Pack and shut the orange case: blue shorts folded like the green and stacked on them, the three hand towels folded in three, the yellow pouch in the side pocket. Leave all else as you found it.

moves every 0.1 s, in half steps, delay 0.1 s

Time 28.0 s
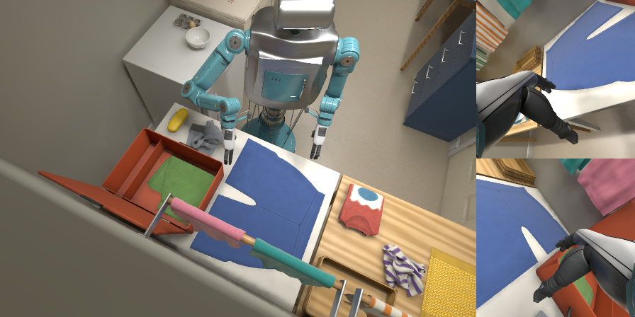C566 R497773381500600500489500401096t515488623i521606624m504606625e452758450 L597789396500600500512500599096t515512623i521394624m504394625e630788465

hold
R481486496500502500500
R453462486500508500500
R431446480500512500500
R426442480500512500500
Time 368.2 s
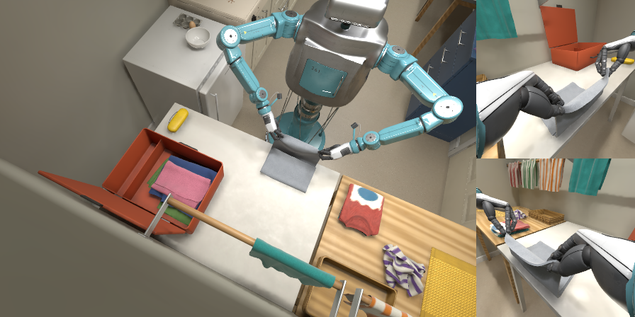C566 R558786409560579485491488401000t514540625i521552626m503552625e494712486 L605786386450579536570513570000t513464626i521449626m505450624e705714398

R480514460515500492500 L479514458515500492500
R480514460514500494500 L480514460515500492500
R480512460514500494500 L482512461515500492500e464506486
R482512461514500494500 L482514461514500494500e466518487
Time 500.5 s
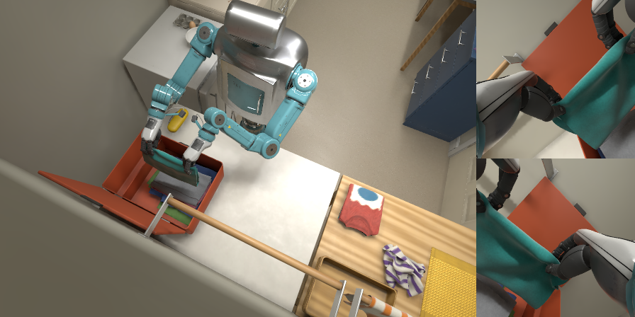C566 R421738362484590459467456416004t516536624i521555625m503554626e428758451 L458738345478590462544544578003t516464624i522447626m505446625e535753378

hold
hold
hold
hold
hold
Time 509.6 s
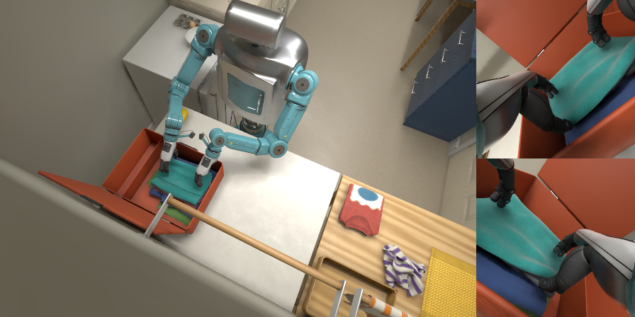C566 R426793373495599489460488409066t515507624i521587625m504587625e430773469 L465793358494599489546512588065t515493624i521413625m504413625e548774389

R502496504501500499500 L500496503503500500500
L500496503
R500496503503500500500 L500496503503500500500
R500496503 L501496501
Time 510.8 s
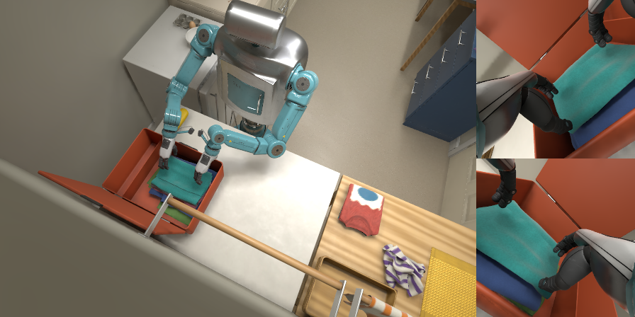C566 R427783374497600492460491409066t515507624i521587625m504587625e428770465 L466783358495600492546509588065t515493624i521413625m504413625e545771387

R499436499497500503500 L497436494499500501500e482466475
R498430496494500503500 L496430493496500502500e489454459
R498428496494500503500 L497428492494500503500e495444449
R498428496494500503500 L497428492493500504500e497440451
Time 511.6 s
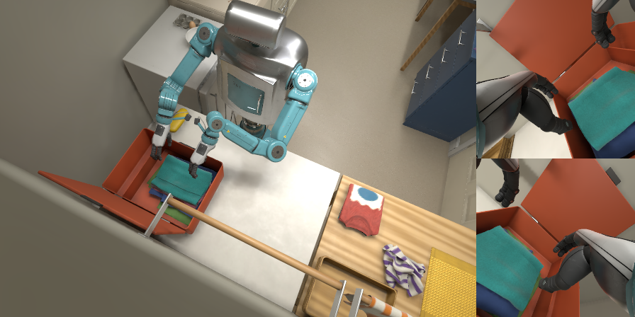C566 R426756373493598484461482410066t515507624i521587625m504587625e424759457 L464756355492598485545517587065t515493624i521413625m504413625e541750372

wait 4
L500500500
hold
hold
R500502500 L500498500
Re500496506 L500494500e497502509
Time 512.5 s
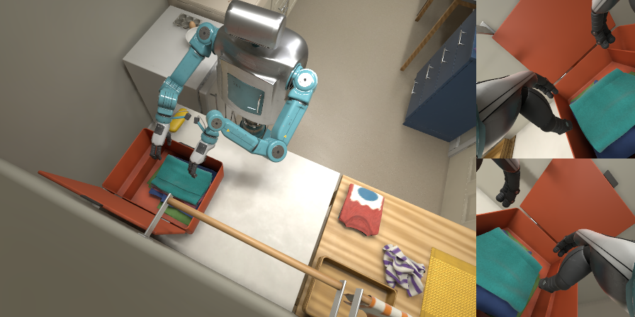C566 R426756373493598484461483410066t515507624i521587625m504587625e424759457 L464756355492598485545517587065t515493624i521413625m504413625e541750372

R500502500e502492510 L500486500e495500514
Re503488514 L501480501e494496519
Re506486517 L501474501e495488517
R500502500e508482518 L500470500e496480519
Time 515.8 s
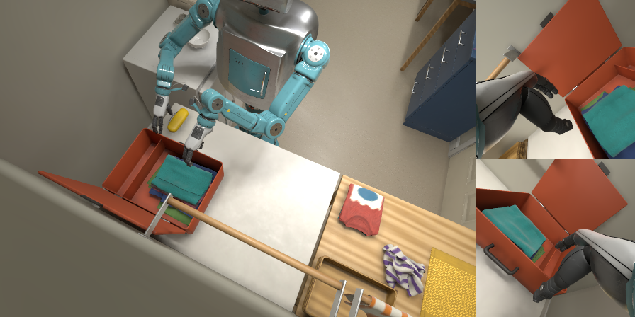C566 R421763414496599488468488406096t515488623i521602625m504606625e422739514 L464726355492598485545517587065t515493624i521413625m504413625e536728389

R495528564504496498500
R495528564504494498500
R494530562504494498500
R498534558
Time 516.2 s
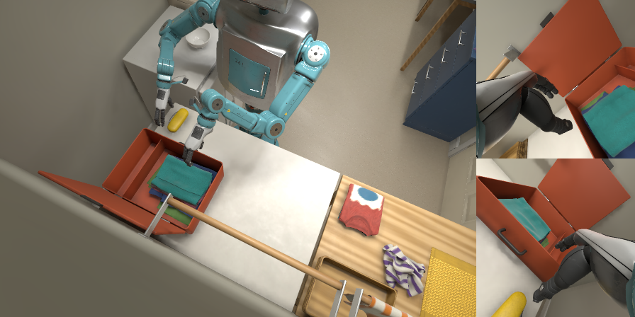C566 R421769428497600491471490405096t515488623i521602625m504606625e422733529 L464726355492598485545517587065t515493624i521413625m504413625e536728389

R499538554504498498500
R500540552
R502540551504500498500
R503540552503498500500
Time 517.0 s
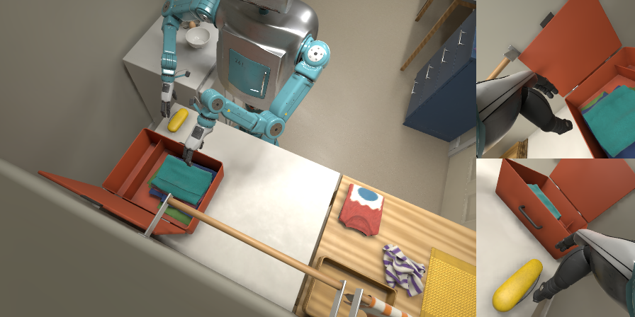C566 R421782447498600494474494404096t515488623i521602625m504606625e426724545 L464726355492598485545518587065t515493624i521413625m504413625e536728389

R500500500
hold
hold
hold
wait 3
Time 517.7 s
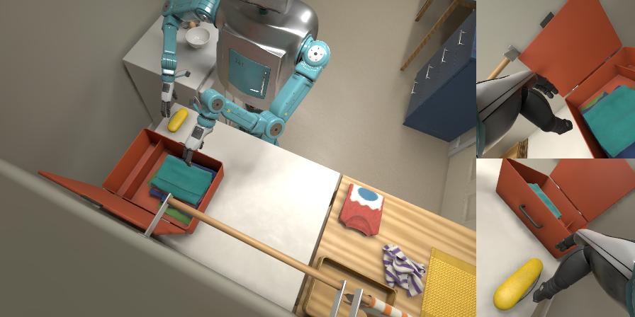C566 R421782447498600495473494404096t515488623i521603625m504606625e426724545 L464726355492598485545518587065t515493624i521413625m504413625e536728389

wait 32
Rt500496499i500508497m500502499
Rt500489495i500514494m500509495
Rt500482489i500522486m500513491
Rt499482487i500518487m500520485
Rt500487488i500514487
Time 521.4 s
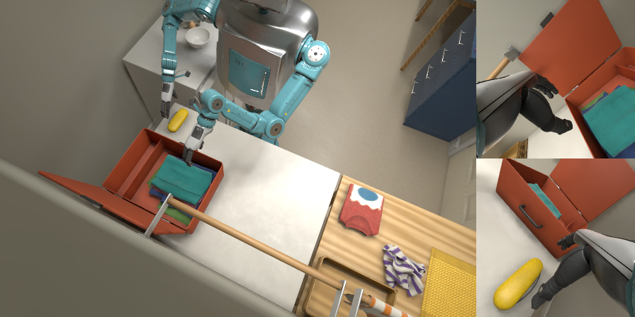C566 R421782447498600495473494404096t515474616i521619617m504616619e426724545 L464726355492598485545518587065t515493624i521413625m504413625e536728389

Rt500493493m500511492
Rt500497496
hold
Rt503501504i502495505m500496506
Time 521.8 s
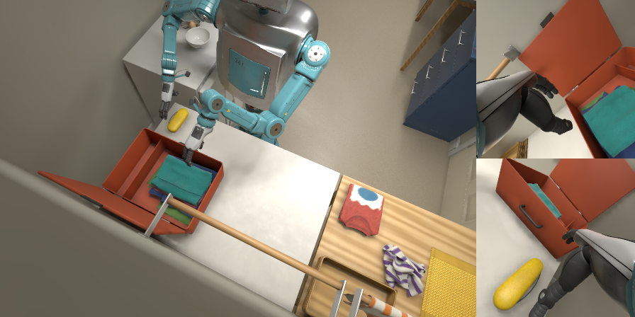C566 R421782447498600494473494404096t515464607i521630607m504630609e426724545 L464726355492598485545518587065t515493624i521413625m504413625e536728389

Rt505510510i502495505m500495506
Rt506518513i502489507m500489506
Rt499520512i501486507m500486505
Ri500486507m500486505
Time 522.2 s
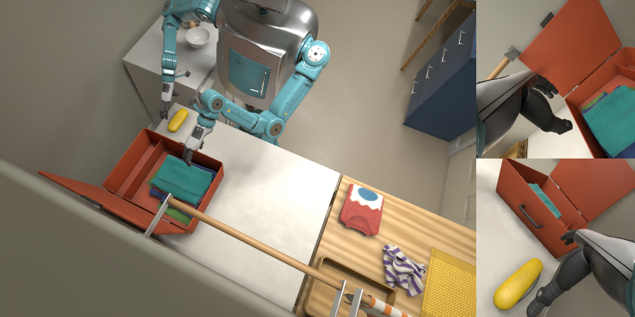C566 R421782447498600495473494404096t520476617i523622613m504622615e426724545 L464726355492598485545518587065t515493624i521413625m504413625e536728389

Rt495508504i499488505m500489504
Ri499488504m500489504
Ri499488504m500489504
Ri500490503m500490503
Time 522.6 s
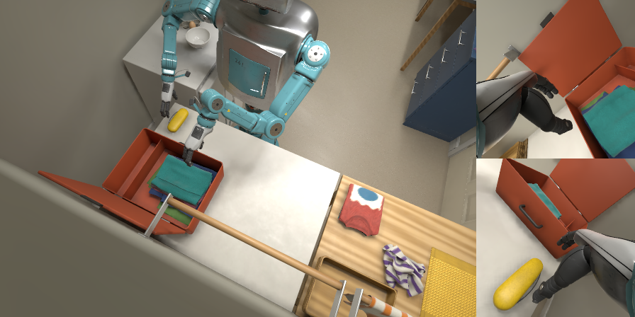C566 R421782447498600495473494404096t515487623i522605620m504607621e426724545 L464726355492598485545518587065t515493624i521413625m504413625e536728389

Ri500490503m500489503
Ri500490502m500489502
Ri499490502m500489502
Ri499490502m500489501
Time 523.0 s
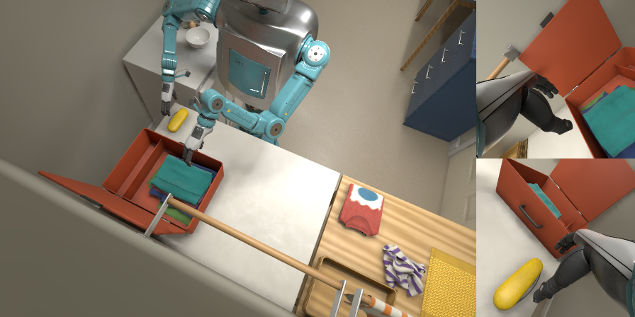C566 R421782447498600495473494404091t515488623i522592624m504593624e426724545 L464726355492598485545518587065t515493624i521413625m504413625e536728389

Ri499490502m500489501
R501502496501492499500i500492501
R500504492504478496500i500495500
R498506487505468494500
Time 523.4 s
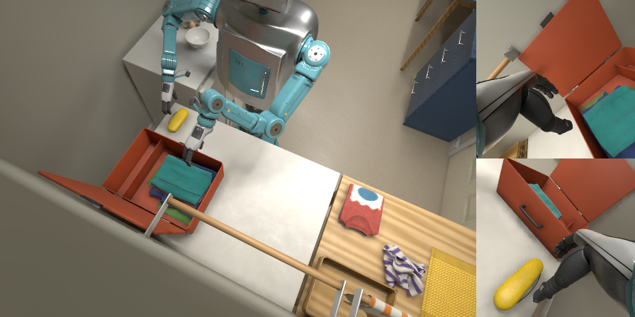C566 R421783447499600495477495403079t515488623i521581626m504581625e423722543 L464726355492598485545518587065t515493624i521413625m504413625e536728389

R498506487505466491500
R500506489505466491500
R500504489504466493500
R498506487504466493500
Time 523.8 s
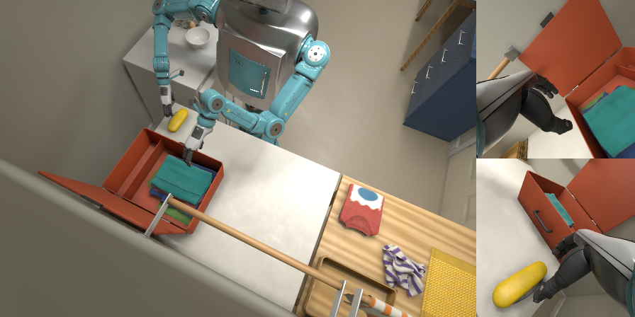C566 R421784444505600500502500400078t515487623i521580625m504581625e415716537 L464726355492598484545518587065t515493624i521413625m504413625e536728389

R500506486505466491500
R501506487505466491500
R501506487504466493500
R501506487504466493500
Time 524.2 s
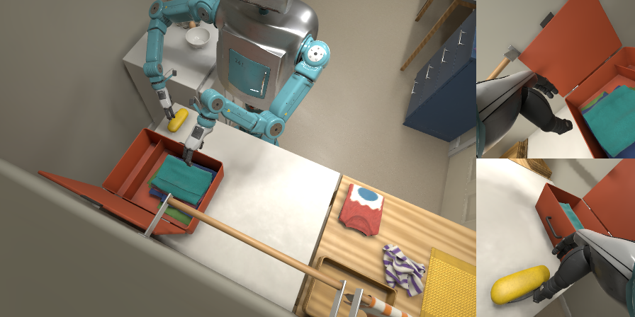C566 R421785442510599505526502403078t515487623i521580625m504581625e414720530 L464726355492598485545518587065t515493624i521413625m504413625e536728389

R501506487505466491500
R501510487505466491500
R501518487504466493500
R501526487505466494500
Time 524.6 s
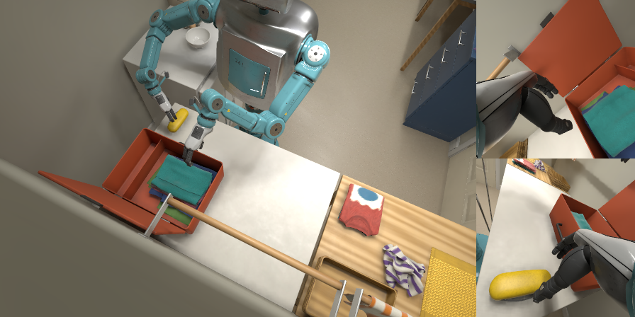C566 R421787440514598511549503413078t515487623i521580625m504581625e414726521 L464726355492598485545518587065t515493624i521413625m504413625e536728389

R501528487505466494500
R501526487504466493500
R502526489504466493500
R504526487505466494500
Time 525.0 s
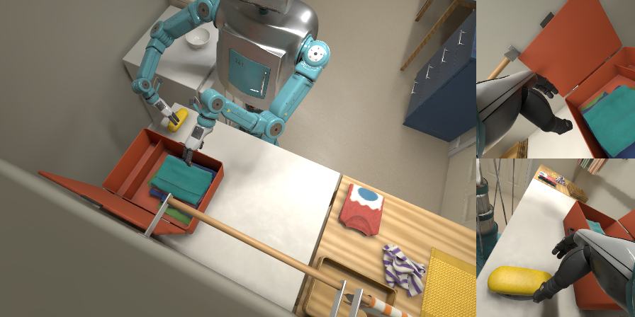C566 R422793437515597518569502427078t515487623i521580625m504581625e415732509 L464726355492598485545518587065t515493624i521413625m504413625e536728389

R502526486505466494500
R501526487505468494500
R502526489505468494500
R503520491504476496500
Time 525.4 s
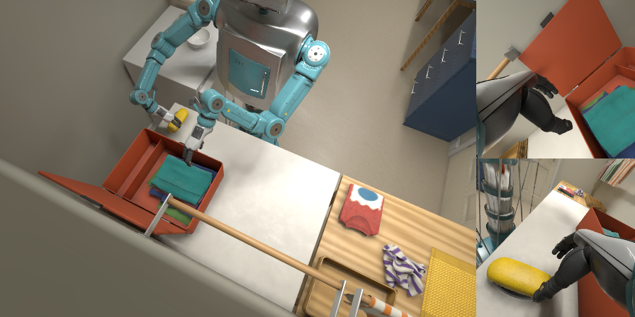C566 R422798435515596525584501446078t515487623i521580625m504581625e417734495 L464726355492598485545518587065t515493624i521413625m504413625e536728389

R501510496501488499500
hold
R500500500500500500500
hold
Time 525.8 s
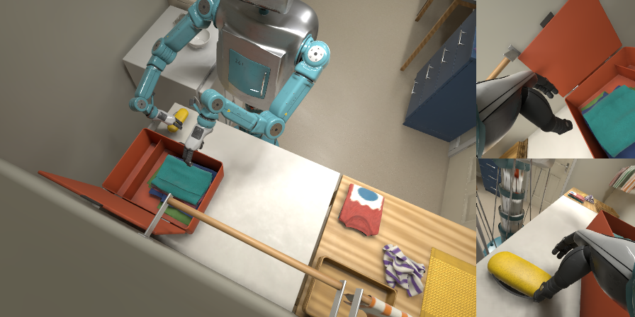C566 R422800434514595527588500453078t515487623i521580625m504581625e418735491 L464726355492598485545518587065t515493624i521413625m504413625e536728389

hold
R499516501
R499534504
R497542506
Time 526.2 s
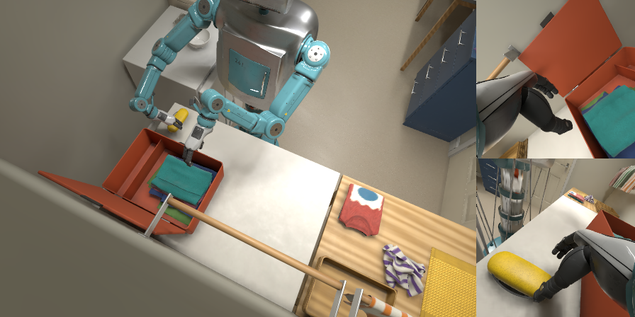C566 R422802434514595527588500453078t515487623i521580625m504581625e419735490 L464726355492598485545518587065t515493624i521413625m504413625e536728389

R497540506
R500536503
R500532500
R500528500
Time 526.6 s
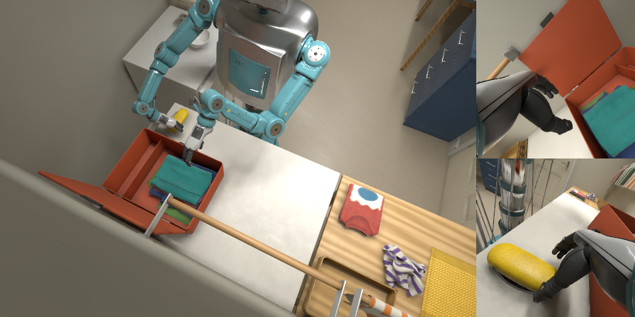C566 R422810435515595527588500453078t515487623i521580625m504581625e422737487 L464726355492598485545518587065t515493624i521413625m504413625e536728389

R500524500
R500516500
hold
hold
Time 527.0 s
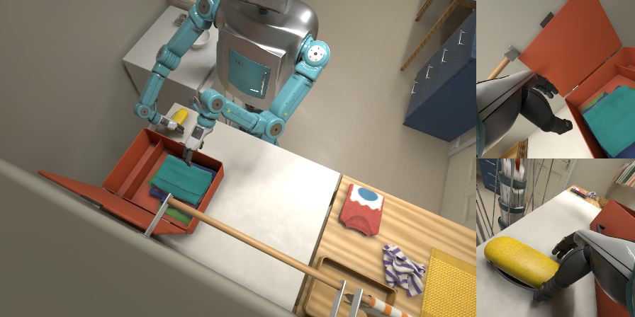C566 R422814435515595527588500453078t515487623i521580625m504581625e423738484 L464726355492598485545518587065t515493624i521413625m504413625e536728389

hold
Rt499513502i500491501m500490501
Rt498520503i502489500m499490500
Rt499520502i501485497m500485496
Rt501518501i500485497m500486495
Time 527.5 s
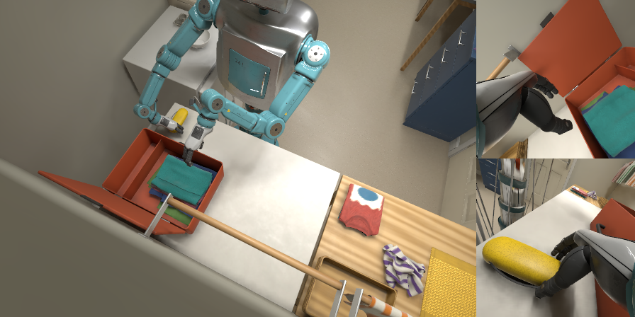C566 R422814435514595527588500453058t513500625i522572626m503573626e423738485 L464726355492598485545518587065t515493624i521413625m504413625e536728389

Rt501522499i499485496m501486495
Rt501528499i499486496m501486495
Rt499528499i499486496m501486494
Rt498528499i499486495
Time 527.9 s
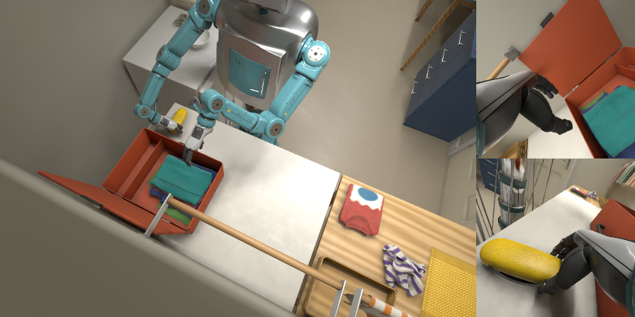C566 R422814435514595527588500453052t514500625i523567624m504568624e423738484 L464726355492598485545517587065t515493624i521413625m504413625e536728389

Rt497528499i499486495
hold
hold
hold
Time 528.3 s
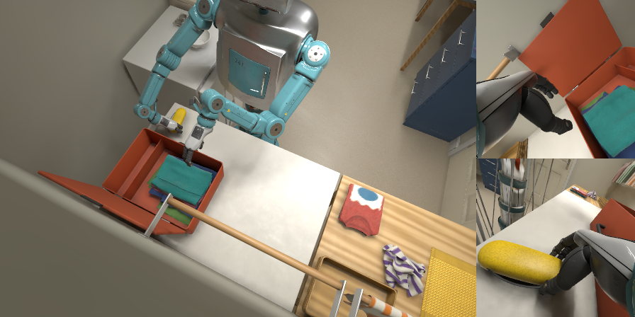C566 R422814435514595527588500453052t510500624i523565624m504567623e423738485 L464726355492598485545518587065t515493624i521413625m504413625e536728389

hold
hold
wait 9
R499488501494500503500
R499476501489500503500
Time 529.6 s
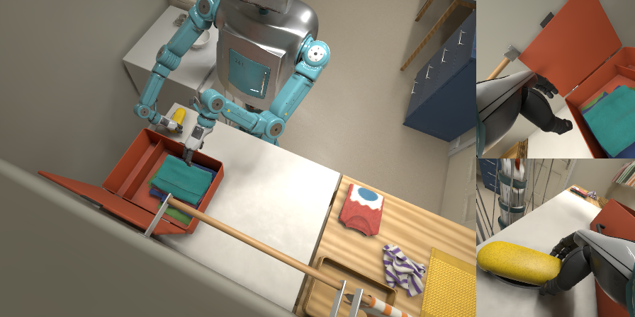C566 R422814435514595527588500453052t510499624i523565624m504567623e422738486 L464726355492598485545517587065t515493624i521413625m504413625e536728389

R499470504483502506500
R500472506482502508500
R500472506480504509500
R502472504480504509500
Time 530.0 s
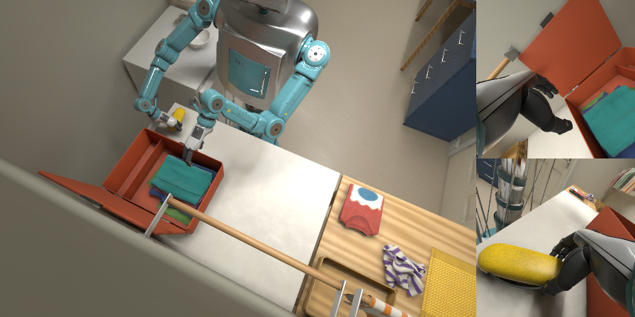C566 R422809436509598515588499452052t509499624i523565624m504567623e419737499 L464726355492598485545517587065t515493624i521413625m504413625e536728389

R500474506482504508500
R500474506482504508500e489484550
R500474503483504509500
R501474501483506509500
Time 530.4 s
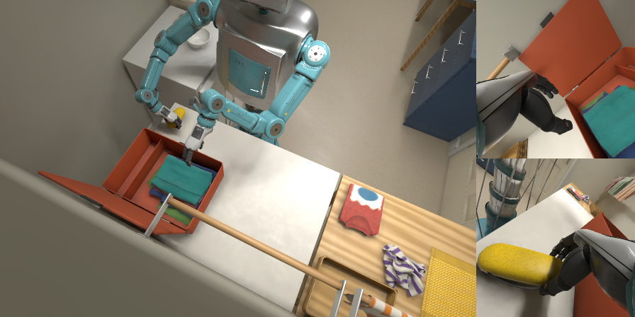C566 R421803436503600502586498450052t509499624i523565624m504567623e417734509 L464726355492598485545517587065t515493624i521413625m504413625e536728389

R499474499482506511500
R499474499482506511500
R499474499485506510500
R500474500485506510500
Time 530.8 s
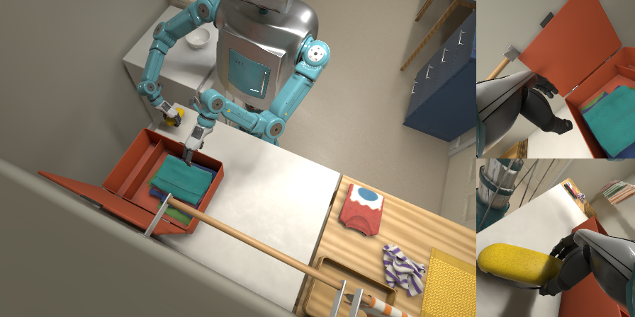C566 R421798435495599489584498446052t509499624i523565624m504567623e417731518 L464726355492598485545517587065t515493624i521413625m504413625e536728389

R500476500485506510500
R499476499482506511500
R499474499482506511500
R499474499485506510500
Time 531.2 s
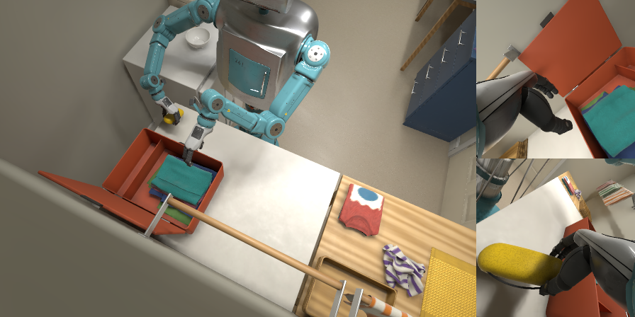C566 R421793435487597478582498443052t509499624i523565624m504567623e416728525 L464726355492598485545517587065t515493624i521413625m504413625e536728389

R499476499485506510500
R499476499485506510500
R498472496486506509500
R497466492489506509500
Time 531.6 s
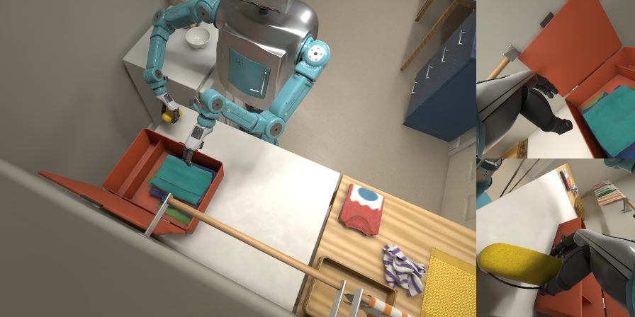C566 R420787434478592469579498439052t509499624i523565624m504567623e416724530 L464726355492598485545517587065t515493624i521413625m504413625e536728389

R495466490489506509500
R495466490490506507500
R494464492490506507500
R494464492490504507500
